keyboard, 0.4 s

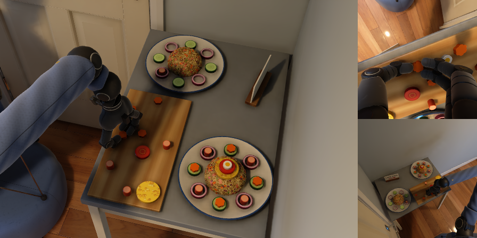R -156 1165 800, 7 99 9, 60 -11 79, 16, tips 0 -20 158, 15 18 160, -15 19 160. Base. Camera 1181, 1 80 60, 100 -2 0

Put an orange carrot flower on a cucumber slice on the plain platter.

> x2 thumb 0 4 -1 index 0 1 0 middle 0 -2 -1
